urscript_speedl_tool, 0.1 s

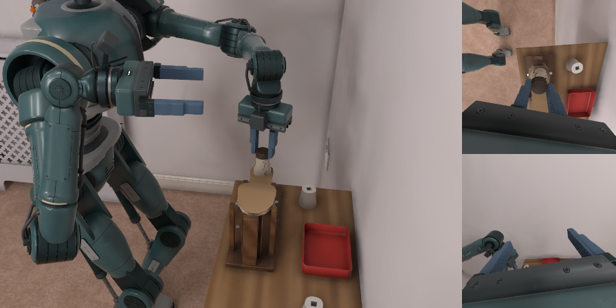R -58 335 676, 100 7 5, 5 0 -100, 110. L 73 587 875, -1 100 1, 90 1 -44, 30. Base. Camera 1594, 0 56 83, 100 0 0

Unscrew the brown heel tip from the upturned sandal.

speedl(in_tool([0.000, 0.000, 0.000, 0.00, 0.00, 0.00]), a=5) # right
rq_move(0) # right
speedl(in_tool([0.001, 0.000, 0.000, 0.00, -0.06, -0.48]), a=5) # left
rq_move(150) # left
set_base([0.000, 0.000, 0.00])
